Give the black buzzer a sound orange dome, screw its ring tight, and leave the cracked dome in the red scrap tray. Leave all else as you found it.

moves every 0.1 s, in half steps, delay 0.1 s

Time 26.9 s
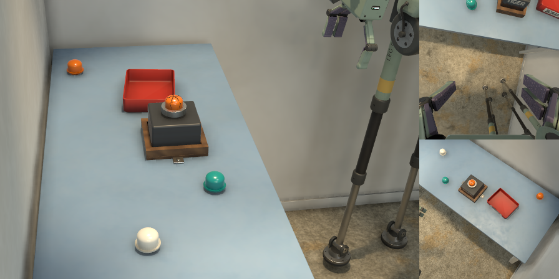C533 R571629530486599507470489595120e660607511

hold
B505498500
B516493500
B531487500
B544482500
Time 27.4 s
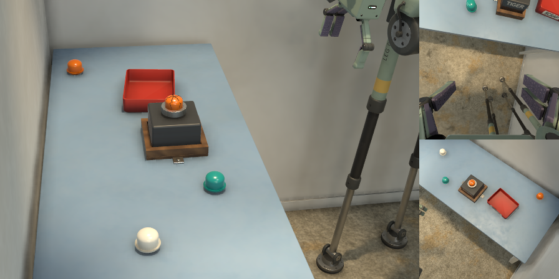C533 R565629529486599507470489595120e654607510

B551480500
B551480501
B545482501
B531487500
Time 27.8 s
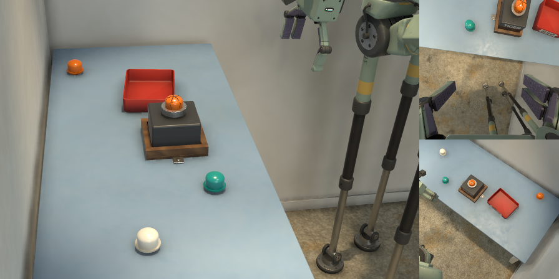C533 R543629524486599507470489595120e632607506

B515494500
hold
hold
hold
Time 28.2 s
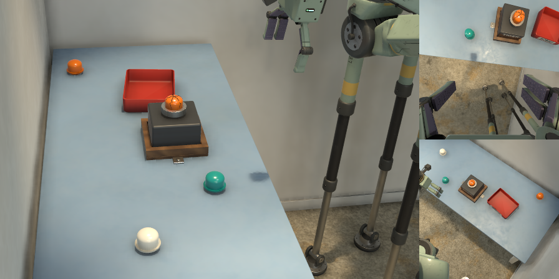C533 R539629523486599507470489595120e628607505

hold
hold
R486502503498510500460
R471504507496522498460
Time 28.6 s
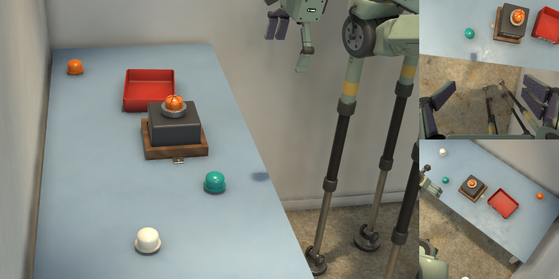C533 R539629524486599506472490596120e628607505

R453506513494532499460
R443506516494538499460
R435508517494540499466
R427510518494540499500
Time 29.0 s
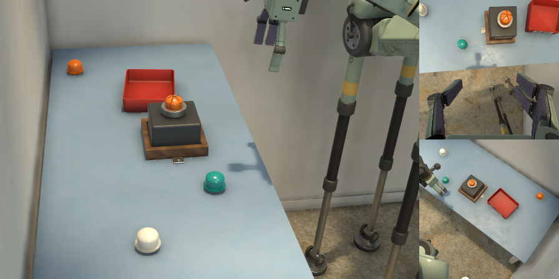C533 R527630527489599506498494600093e614606501

R422512520494540499500
R422514522494540499500
R422516520494540499500
R422518520494540499500
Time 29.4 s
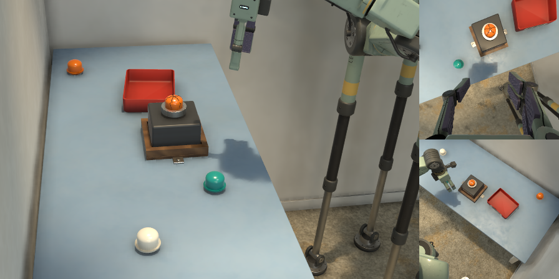C533 R513633530492600504522497597076e600606500

R422520520494540499500
R424524520496540498500
R425526518496540500500
R427530518496542500500
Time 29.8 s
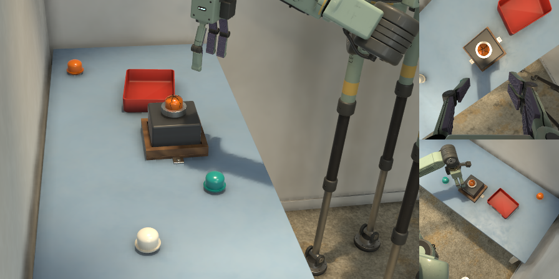C533 R495638535496600503553500585076e577608503

R431536517496542498500
R437542517496540498500
R449546513496540498500
R463546510498538498500e467514510
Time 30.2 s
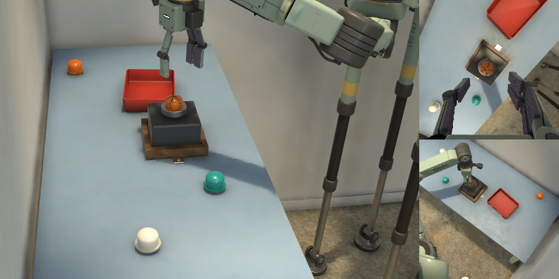C533 R482646539499600501575501566076e563612506

R478542504498534498500e487498507
R492536501498528498500e498498502
R498520500500516500500
hold
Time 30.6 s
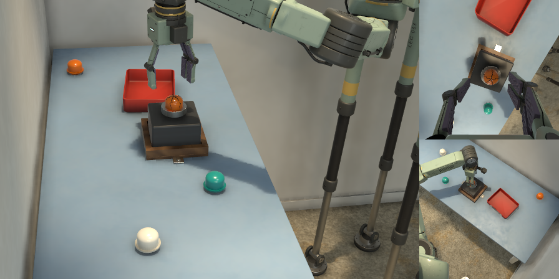C533 R480653539501600500587500549076e561613507

hold
hold
hold
hold
R508522495500516500500
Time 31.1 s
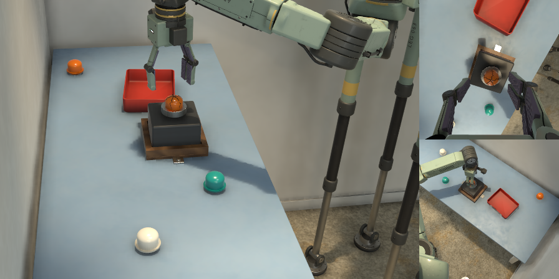C533 R480653539500600500587500549076e562613507

R515546492500530500500
R513560493500536500500
R506556497500534500500
R500544500500522500500
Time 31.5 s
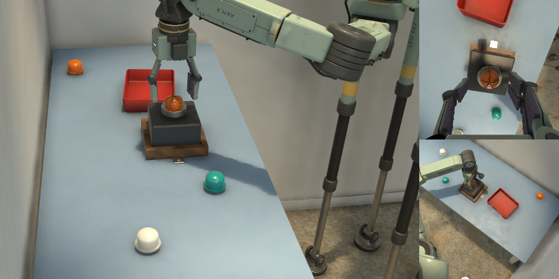C533 R482664538500600500596500528076e564619504

R500532500
R500516500500502500500
hold
hold
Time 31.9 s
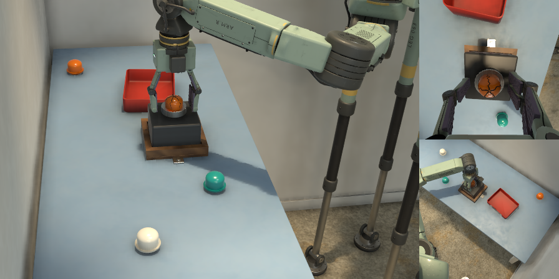C533 R482668538500600500597500524076e564622503

R500500500500500500467
hold
hold
hold
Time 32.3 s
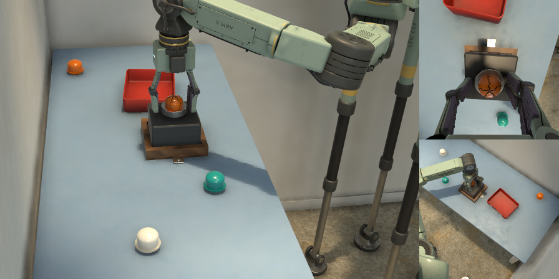C533 R482668538500600500597500524062e564622503

hold
hold
hold
hold
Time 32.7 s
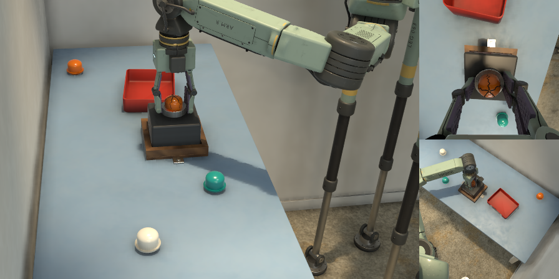C533 R482668538500600500597500524055e564622503

hold
hold
R500500500500490500500
R500500500500478500500
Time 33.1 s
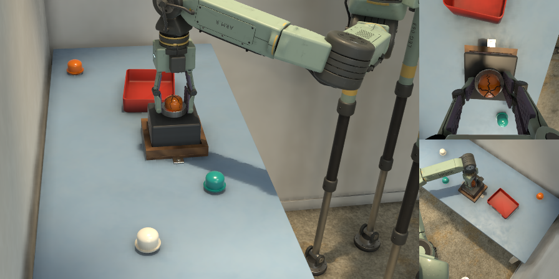C533 R482668538500600500597500524055e564622503

R500500500500458500500
R500500500500438500500
R500500500500414500500
R500500500500396500500
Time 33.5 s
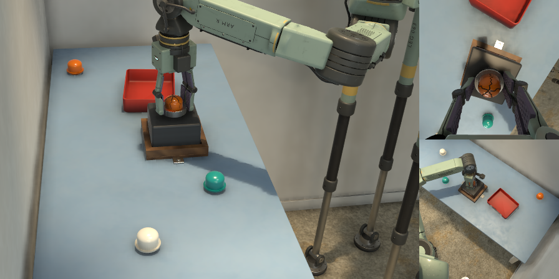C533 R482668538500600500577500564055e565619504

R500500500500388500500
R500500500500384500500
R500500500500386500500
R500500500500386498500
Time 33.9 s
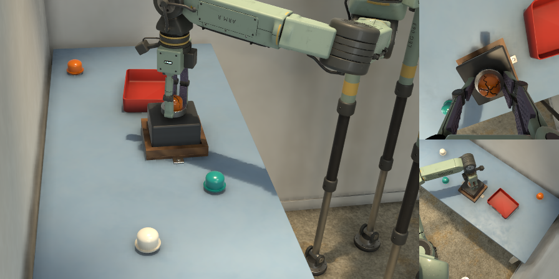C533 R482668538500600500506500600055e566613505

R500500500500382498500
R500500500500384500500e503476508
R500500500500384500500e500500500
R500500500500384500500e500504498
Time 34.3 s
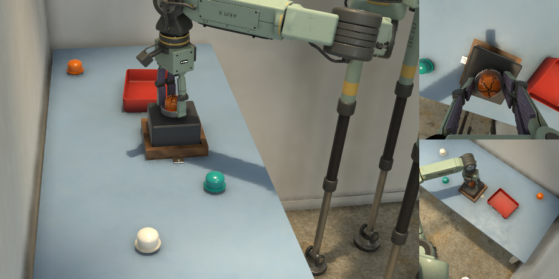C533 R482668538500600500430500572055e566610506

R498500500500384500500e500498500
R498500500500386500500e498506498
R498500500500384500500
R500500500500384500500e500500500
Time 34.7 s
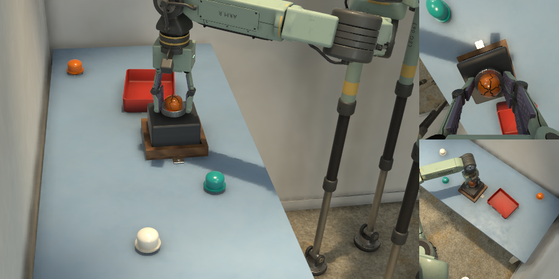C533 R482668538500600500400500497055e566610506

R500500500500384500500e498502500
R500500500500392500500
R500500500500430500500
hold
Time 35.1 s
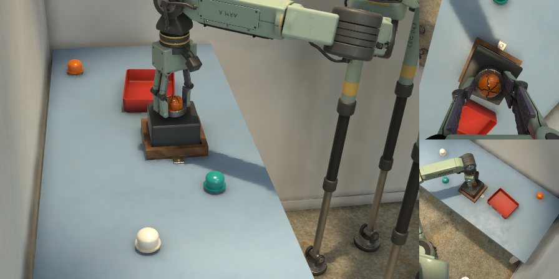C533 R482668538500600500426500433055e567608506

hold
R500500500500500500500
R500500500500500500515
R500500500500506500513
R500500500500516500500
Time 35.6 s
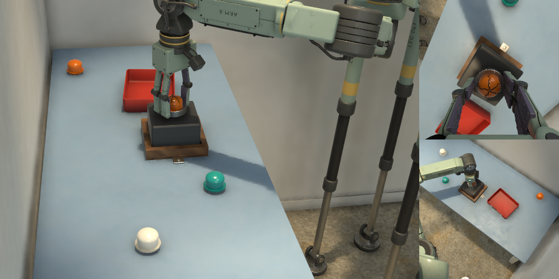C533 R482668538500600500427500431057e567608506

R500500500500536500500
R500500500500558500500
R500500500500584500500e493526493
R500500500500604500500
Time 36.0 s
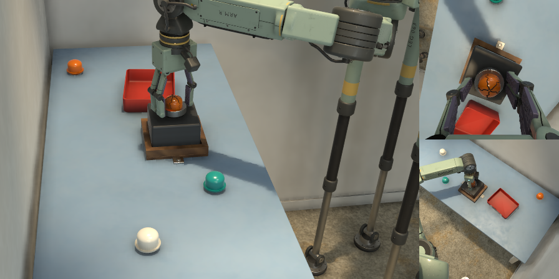C533 R482668538500600500410500457068e566611505

R498500500500614500500
R500500500500614500500
R500500500500614500500
R500500500500614500500
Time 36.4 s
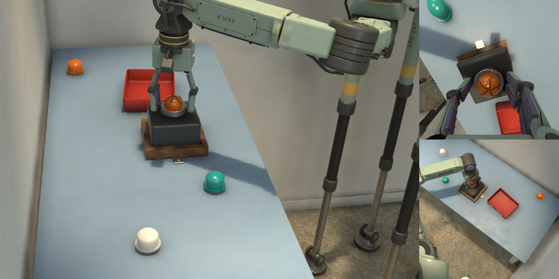C533 R482667538500600500403500525068e565615504

R500500500500614500500
R500500500500614500500e495530494
R500502500500616502500
R500502500500614502500
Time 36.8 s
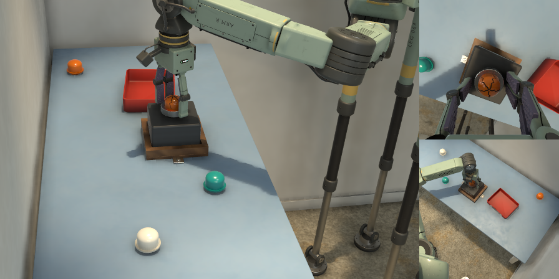C533 R482667538500600500463500593068e564622503

R500500500498614500500e500492502
R500498500498614500500e498484504
R500498500500616500500
R500502500500616500500
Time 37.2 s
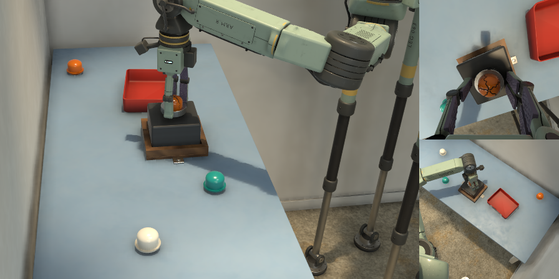C533 R482667538500600500543500590068e564622503

R500502500500614500500e504494500
R500500502500614500500
R500498500500612500500
R498502500500614500500
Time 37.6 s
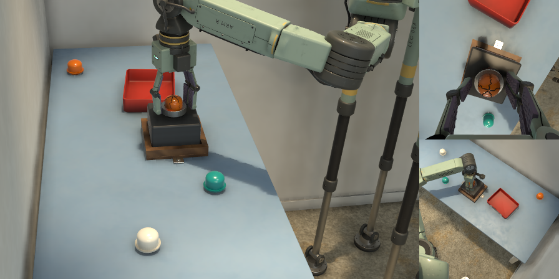C533 R482667538500600500592500540068e564622503

R498500500500614500500e504496500
R500498500500616500500e506482501
R502498498500614500500
R500502500500612500500
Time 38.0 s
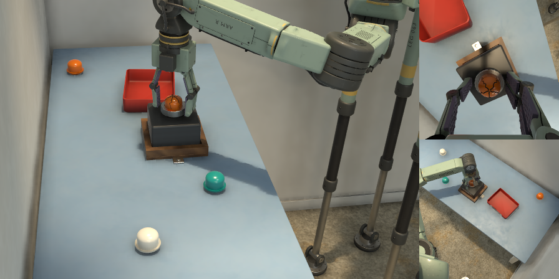C533 R482667538500600500587500451068e564622503

R500502500500616500500e500500500
R500500502500610500500e504486502
R500498500500596500500
R500500500500572500475
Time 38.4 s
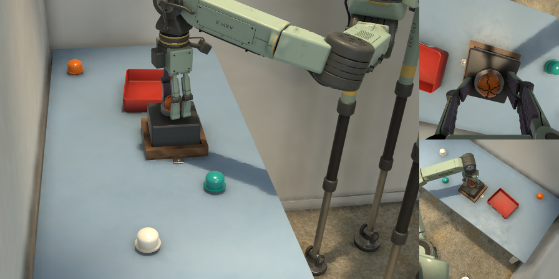C533 R482667538500600500525500403068e564622503

R500500498500540500500
R500500500500510500500
R500500500500480500500
R500500500500458500500
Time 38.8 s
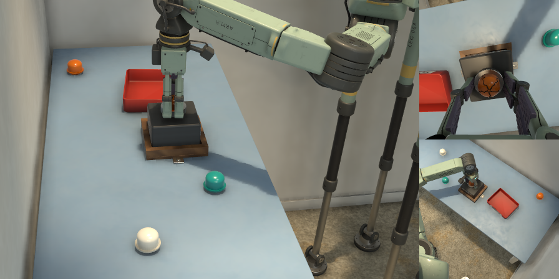C533 R482667538500600500503500400056e564622503

R500500500500426500500
R500500500500400500500
R500500500500388500500
R500500500500388500500
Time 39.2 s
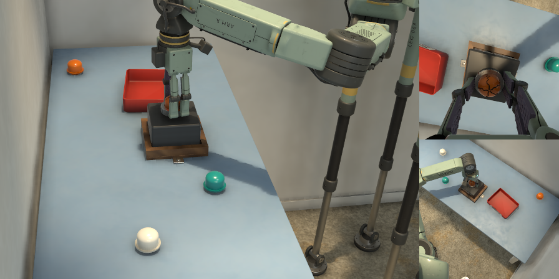C533 R482667538500600500556500417055e565619504

R500500500500384500500
R500500500500386500500
R500500500500386500500
R500500500500386500500
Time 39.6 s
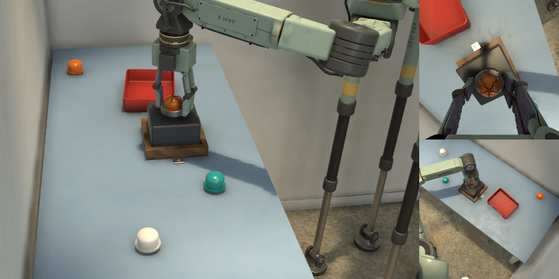C533 R482667538500600500599500485055e565614505

R500500500500386500500e505466510
R500500500502386500500e501482506
R500500500502386500500e500500500
R500500500500386500500
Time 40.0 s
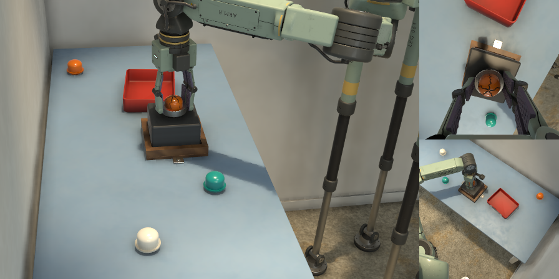C533 R482667538500600500579500562055e566610506

R500500500500384500500e498506498
R500500500500386500500
R500500500502388500500
R500500500502384500500e500502500
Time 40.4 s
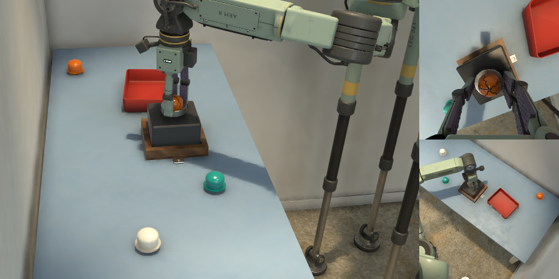C533 R482667538500600499509501600055e566608506

R500500500502384500500e498508498
R500500500502386500500e498502500
R498500500500384500500e498506498
R498500500500386500500
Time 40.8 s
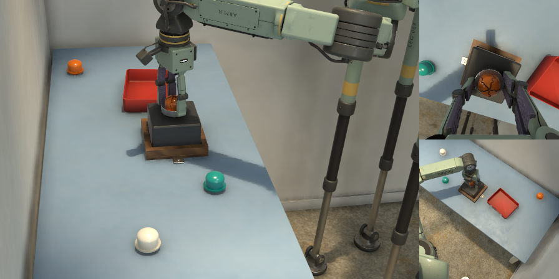C533 R482667538500600499433500574055e566609506

R498500500500386500500e502504498
R498500500500388500500e500506498
R498500500500384500500
R498500500500384500500e502504498
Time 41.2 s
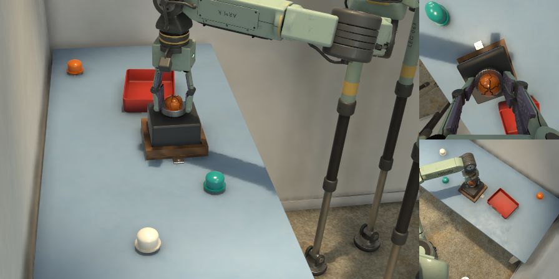C533 R482667538500600500400500501055e566609506

R498500500500386500500
R500500502500394500500e502492502
R500500502500430500500
R500500502500474500500
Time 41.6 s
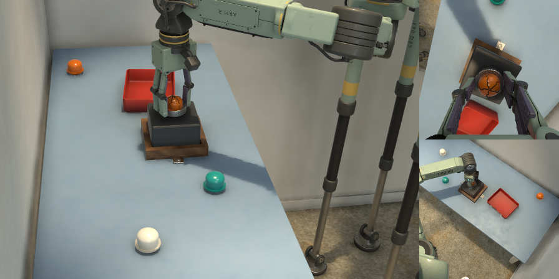C533 R482667538500600500428500431055e566608506

hold
hold
R498500500500506500515
R498500500500516500513
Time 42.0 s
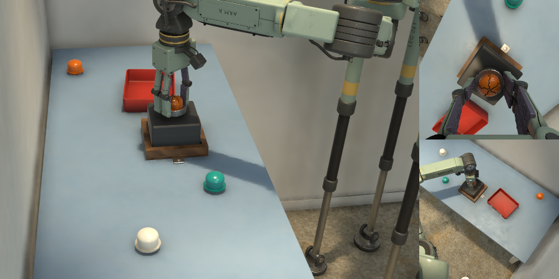C533 R482667538500600500431500428055e566608506

R500500500500536500500
R502500500500558500500
R500500500500586500500
R500502500500604500500
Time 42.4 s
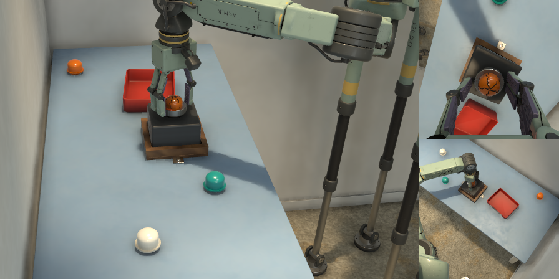C533 R482667538500600500415500447068e566610506

R500502500500614500500
R500500500500614500500
R500500500500616500500
R500500500500616500500e497532492
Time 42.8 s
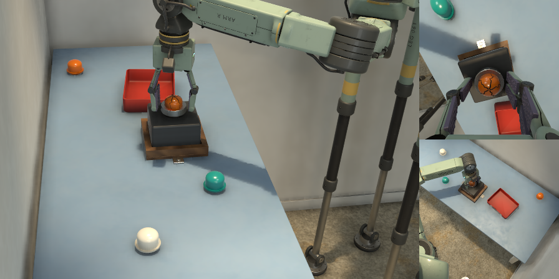C533 R482667538500600500405500531068e565616504

R500500500500616500500
R500500500500614500500
R500500500500616500500
R500502500500618500500
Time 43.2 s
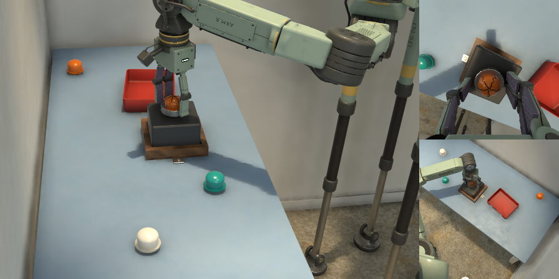C533 R482667538500600500459500591068e564621503

R498500500500618500500e502498500
R498500500500616500500
R500498500500618500500
R500502500500614500500
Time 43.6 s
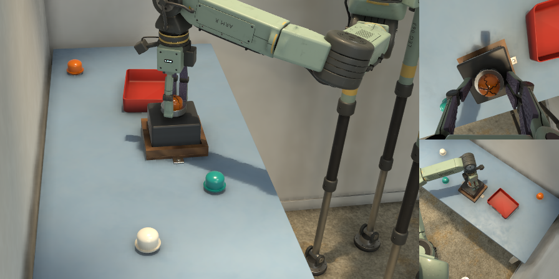C533 R482667538500600500541500591068e563622503

R500500500500614500500e502488502
R500500500500616500500e506482501
R500498500500614500500
R500502500502616500500
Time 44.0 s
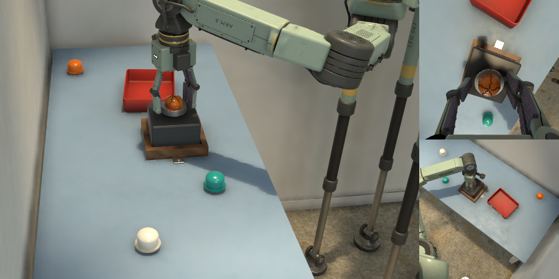C533 R482667538500600499595500531068e563622503

R500502500502616500500e502496500
R500500500500616500500
R500498500500616502500
R500500500500618500500
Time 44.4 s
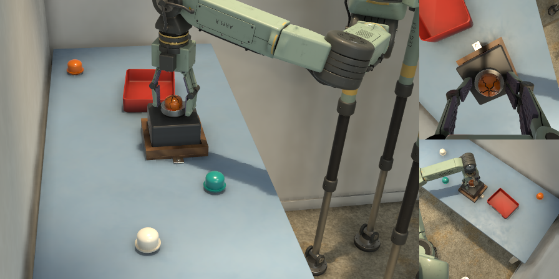C533 R482667538500600500588500452068e563623503

R500500500500616500500e502488502
R500500502500612500500e502480504
R500500500500594500500
R500502498500570500475
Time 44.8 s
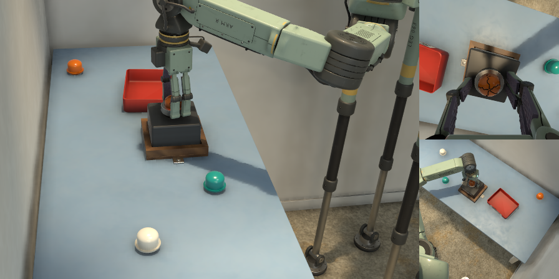C533 R482667538500600500525500403068e564622503

R500500500500538500500
R500498500500510500500
R500498500500482500500
R500500500500458500500
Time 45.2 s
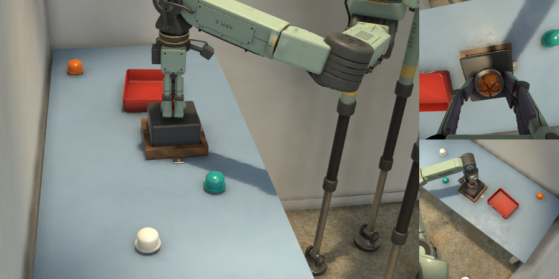C533 R482667538500600500503500400056e563622503

R500500500500426500500
R500500500500400500500
R500500500500388500500
R500500500500388500500
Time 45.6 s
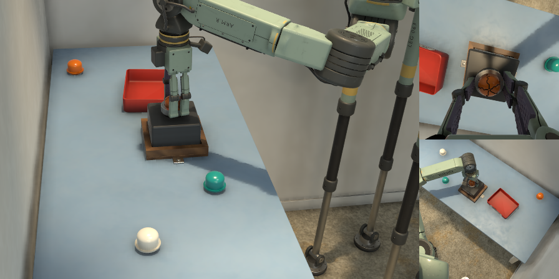C533 R482667538500600500557500418055e564619504

R500500500500386500500
R500500500500386500500
R500500500500386500500
R500500500500384500500
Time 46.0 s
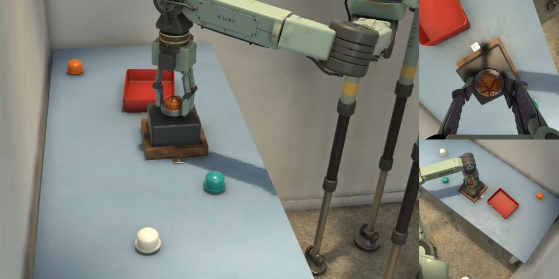C533 R482667538500600500599500484055e566614505

R500500500500384498500
R500500500500386498500
R500500500500388500500e500494502
R500500500500384500500
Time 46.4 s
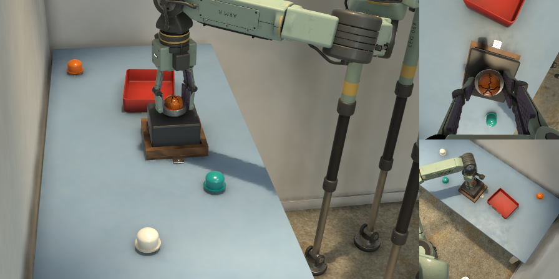C533 R482667538500600500579500561055e566609506

R500500500500384500500e498506498
R500500500502384500500e498506498
R500500500502388500500
R500500500500384500500e498502500
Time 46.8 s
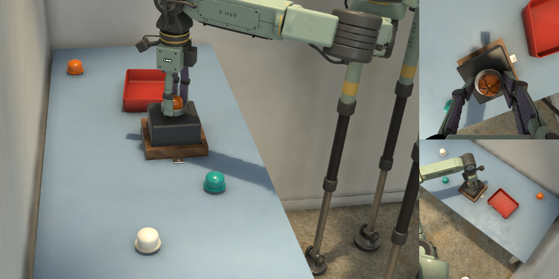C533 R482667538500600500509500600055e566609506

R500500500502386500500e498508498
R498500500502384500500e500502500
R498500500500386500500e498506498
R498500500500384500500
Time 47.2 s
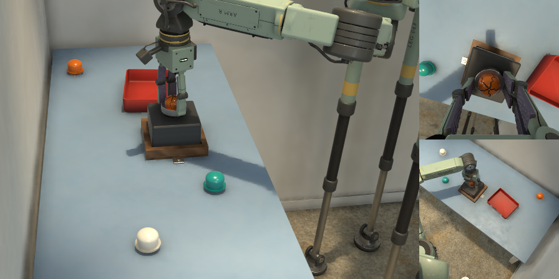C533 R482667538500600499433501575055e566610506

R498500500502384500500e500504498
R498500500500384500500e500504498
R500500500500384500500
R500500500500388500500e502496502
